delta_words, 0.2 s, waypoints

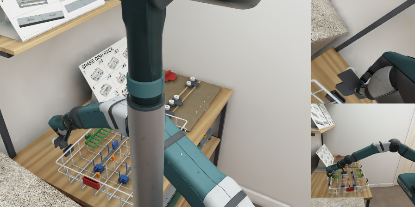R -355 814 918, -4 95 32, -84 -21 50, 0, tips 15 40 124, 16 55 126, 6 45 63. Base. Camera 998, 0 58 81, 100 0 0

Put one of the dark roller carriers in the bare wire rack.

R right 4 down 14 away 22 cw 1t502514495i502486495m500500500 B500500500
